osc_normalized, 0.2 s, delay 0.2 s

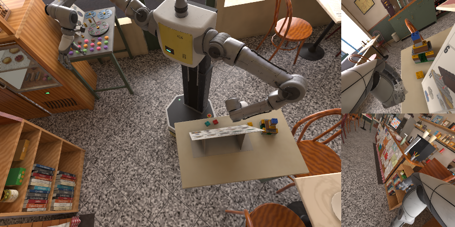R 502 -438 555, 0 0 -100, 100 0 0, 104, tips 9 -10 133, 25 112 135, 6 113 135, -11 113 131. L 67 476 101, 1 0 -100, 89 -45 0, 26, tips 15 -29 134, 25 -71 135, 6 -71 135, -11 -45 62. Base. Camera 750 503 1268, -32 -34 -88, -57 81 -11

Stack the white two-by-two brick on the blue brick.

[0.000, 0.000, 0.000, 0.000, 0.000, 0.000, -1.00, 0.000, 0.000, 0.000, 0.000, 0.000, 0.000, 0.000, 0.000, 0.000, 0.000, 0.000, 0.000, -0.108, 0.173, 0.084, 0.008, 0.015, 0.223, 0.79, 0.000, 0.000, 0.000, 0.000, 0.000, 0.000, 0.000, 0.000, 0.000, 0.000, 0.000, 0.000, 0.000, 0.000, 0.000]
